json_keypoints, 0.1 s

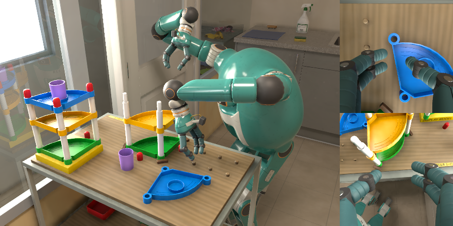R 382 -66 322, 48 32 -82, 57 -82 1, 45, tips 0 -32 146, 12 31 147, -12 31 146. L 468 325 131, -20 30 -93, 84 55 -1, 27, tips 0 23 146, 12 -21 147, -12 -21 147. Base. Camera 891 1166 759, -33 -83 -45, -93 38 -2
{"right": {"points": [324.8, -104.5, 419.9, 363.4, -39.2, 321.3, 400.5, -92.9, 321.9], "thumb": [0.0, -31.8, 145.7], "index": [11.5, 30.5, 146.7], "middle": [-11.5, 30.8, 146.4]}, "left": {"points": [492.2, 289.6, 242.6, 487.6, 338.1, 130.4, 448.3, 312.2, 130.7], "thumb": [0.0, 22.8, 145.7], "index": [11.5, -21.5, 146.7], "middle": [-11.5, -21.5, 146.6]}, "base": [0.0, 0.0, 0.000]}

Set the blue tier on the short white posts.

{"right": {"points": [324.8, -104.5, 419.8, 363.2, -39.0, 321.3, 400.6, -93.0, 321.9], "thumb": [0.0, -32.4, 145.2], "index": [11.5, 30.9, 146.7], "middle": [-11.5, 31.4, 146.3]}, "left": {"points": [503.1, 283.1, 217.9, 494.3, 328.7, 104.7, 458.8, 297.2, 104.8], "thumb": [0.0, 22.7, 145.8], "index": [11.5, -21.7, 147.0], "middle": [-11.5, -21.7, 147.0]}, "base": [-0.1, -0.1, 0.000]}
